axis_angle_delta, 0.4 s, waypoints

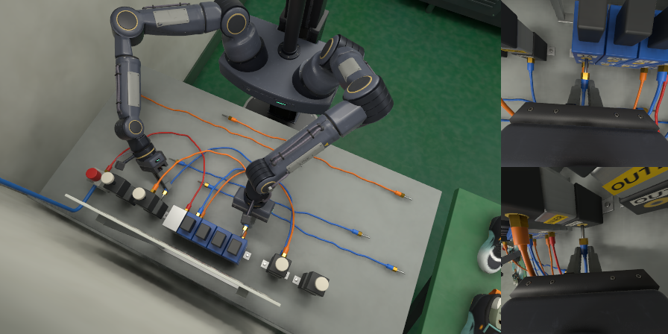R 651 -159 40, 38 63 -68, 0 -73 -68, 13. L 654 146 98, 39 0 -92, 0 -100 -1, 13. Base. Camera 812 226 1060, -32 -15 -94, -43 90 0

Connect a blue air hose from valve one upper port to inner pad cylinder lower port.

right position: 3.5 -0.1 0.2; rotation: -0.10 -0.49 -0.87 0.2; gripper: 0.0
left position: 3.6 0.0 0.2; rotation: -0.97 0.07 -0.21 0.5; gripper: 0.0
base: 0.0 0.0 0.0
